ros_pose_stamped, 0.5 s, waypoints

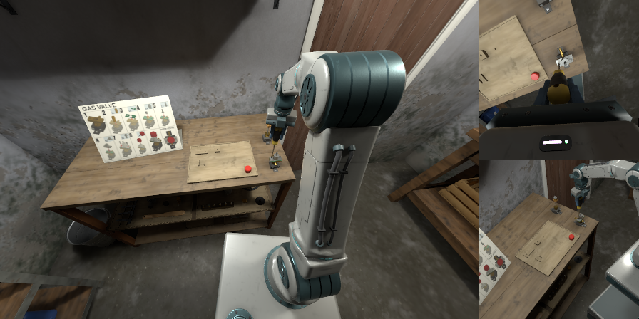R 542 30 221, 0 -1 -100, -11 -99 1, 33. Camera 0 155 691, 64 4 -77, 7 -100 0
pose: {position: {x: 0.5424, y: 0.0297, z: 0.2212}, orientation: {x: 0.999, y: -0.053, z: -0.001, w: 0.003}}
gripper: {position: 0.0325}

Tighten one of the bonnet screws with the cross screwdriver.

pose: {position: {x: 0.5434, y: 0.0332, z: 0.2171}, orientation: {x: 0.779, y: -0.627, z: 0.002, w: -0.001}}
gripper: {position: 0.0233}
